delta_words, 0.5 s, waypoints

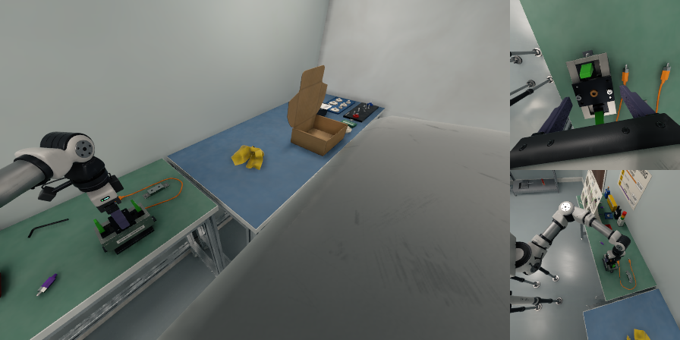R -394 444 341, 0 100 0, -74 0 68, 88. Base. Camera 540, 0 64 77, 100 0 0

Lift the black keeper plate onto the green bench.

R right 2 down 20 near 2 cw 1 B500500500
